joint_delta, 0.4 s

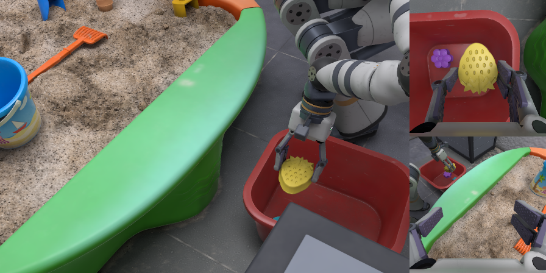R joints 145 69 78 110 133 54 -63, 485 -153 489, 4 75 -66, 100 -4 1, 120. L joints 99 75 62 135 16 69 135, 283 334 203, 18 21 -96, 74 -67 -1, 71. Torso joints 40. Camera 655 990 1050, -16 -67 -72, -98 22 1

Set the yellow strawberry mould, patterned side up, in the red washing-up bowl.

R500500500500500500499500 L345406467365332452648499
